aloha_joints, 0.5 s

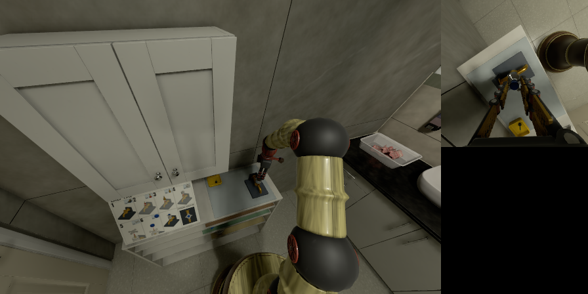R joints 8 22 23 94 1 42 -85, 602 -78 176, -1 1 -100, -97 23 1, 30. Torso joints 270. Camera 60 189 965, 71 -1 -70, -2 -100 0
[0.140, 0.376, 0.404, 1.639, 0.010, 0.725, -1.490, 0.23, 0.270]

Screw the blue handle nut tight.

[0.141, 0.376, 0.405, 1.634, 0.013, 0.731, -1.873, 0.01, 0.270]
